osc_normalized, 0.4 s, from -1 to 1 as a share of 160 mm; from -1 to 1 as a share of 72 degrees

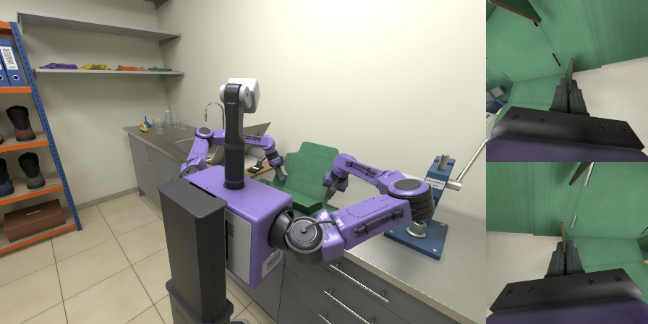R 560 -115 52, 22 29 -93, -41 89 18, 8. L 565 152 50, 16 -41 -90, 58 78 -26, 8. Base. Camera -376 -427 579, 68 63 -37, 68 -73 2

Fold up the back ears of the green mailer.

[0.030, 0.153, -0.010, -0.260, 0.000, -0.555, 0.82, -0.018, -0.031, 0.007, 0.052, 0.000, 0.123, 0.82, 0.000, 0.000, 0.000]
